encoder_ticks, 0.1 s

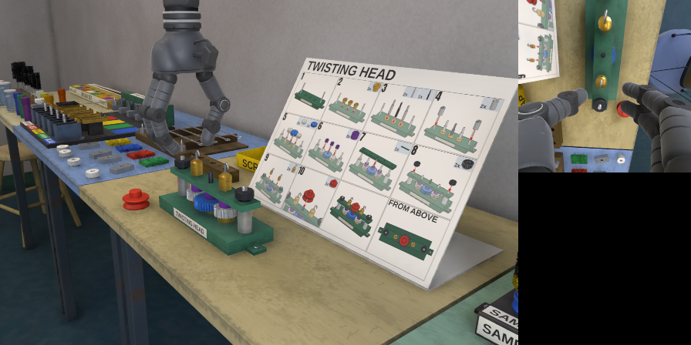R joints 127 12 -110 117 -64 26 7, 589 86 139, 1 -1 -100, -99 -14 0, 50, tips 0 -37 176, 15 35 178, -15 36 178. Torso joints 468. Base. Camera 316 -657 334, 46 83 -31, 88 -48 0
3488,2182,796,3378,1320,2347,2124,50,0,-37,176,15,35,178,-15,36,178,468,0,0,2048

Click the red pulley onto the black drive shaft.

3489,2146,819,3390,1329,2349,2179,51,0,-38,176,15,37,177,-15,37,178,468,0,0,2048
